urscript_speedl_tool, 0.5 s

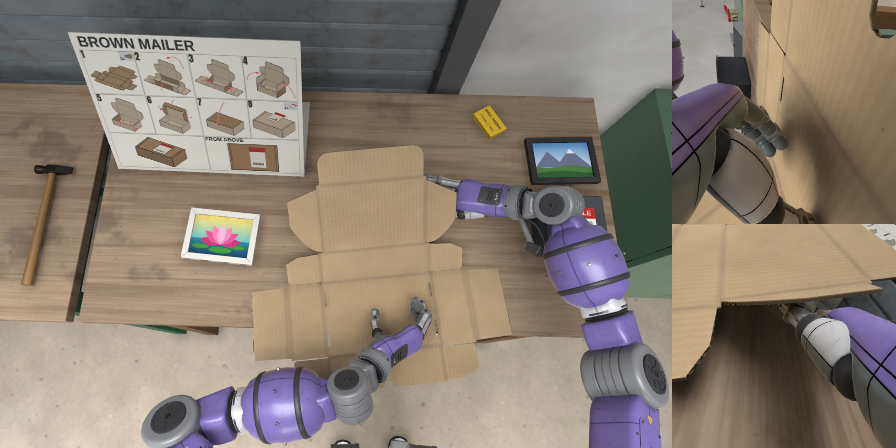R 250 902 312, -19 97 16, -93 -23 29, 29, tips 55 104 75, 27 142 99, 4 154 102, -18 145 97. L 121 917 98, -4 64 77, -100 2 -7, 63, tips 16 -8 125, 19 -85 126, 4 -86 126, -13 -87 121. Base. Camera 1784, 0 95 30, 100 0 0

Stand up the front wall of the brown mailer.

speedl(in_tool([0.048, -0.015, -0.199, 0.34, 0.15, -0.46]), a=5) # right
rq_move(177) # right
set_thumb([0.002, 0.001, -0.002]) # right
set_index([0.000, -0.001, -0.002]) # right
set_middle([0.000, 0.000, 0.000]) # right
set_ring([0.000, 0.000, 0.000]) # right
speedl(in_tool([0.000, 0.000, 0.000, 0.00, 0.00, 0.00]), a=5) # left
rq_move(90) # left
set_thumb([-0.002, 0.001, -0.001]) # left
set_index([0.003, 0.000, -0.001]) # left
set_middle([0.000, 0.000, 0.000]) # left
set_ring([0.000, 0.000, 0.000]) # left
set_base([0.000, 0.000, 0.000])
